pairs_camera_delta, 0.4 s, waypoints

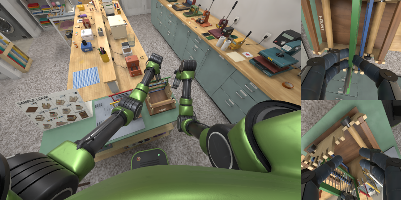R 195 -123 818, -21 59 78, -20 75 -63, 30, tips 0 -24 146, 12 23 147, -12 23 147. L 62 -174 853, 21 57 79, -28 -74 61, 1, tips 0 10 144, 12 -9 146, -12 -9 146. Base. Camera 899, 0 -52 -85

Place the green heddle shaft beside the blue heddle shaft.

R: position x=+0 y=+0 z=+0 grip=-1 thumb thumb_x=+0 thumb_y=+0 thumb_z=+0 index index_x=+0 index_y=+0 index_z=+0 middle middle_x=+0 middle_y=+0 middle_z=+0 | L: position x=+0 y=+21 z=+41 rotation rx=-0.2 ry=-0.3 rz=+0.2 grip=-1 thumb thumb_x=+0 thumb_y=-28 thumb_z=-17 index index_x=+0 index_y=+25 index_z=-14 middle middle_x=+0 middle_y=+26 middle_z=-14 | base forward=+0 left=+0 turn_left=+0.0
